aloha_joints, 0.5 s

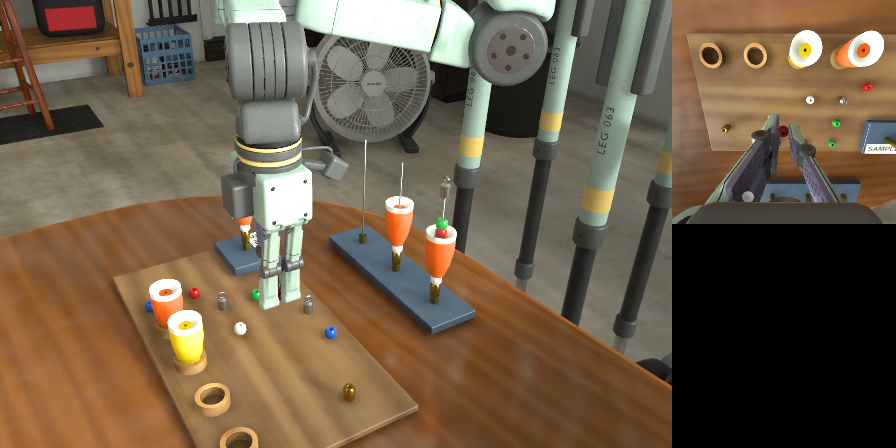R joints 36 102 -88 101 -79 89 -109, 718 132 858, 1 0 -100, -10 -99 0, 12. Torso joints 609. Base. Camera 1004 630 1258, -52 -70 -49, -80 59 1
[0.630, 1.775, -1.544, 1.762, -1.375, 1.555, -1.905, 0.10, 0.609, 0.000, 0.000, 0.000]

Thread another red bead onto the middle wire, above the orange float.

[0.789, 1.881, -1.344, 2.018, -1.198, 1.633, -1.762, 0.09, 0.609, 0.000, 0.000, 0.000]
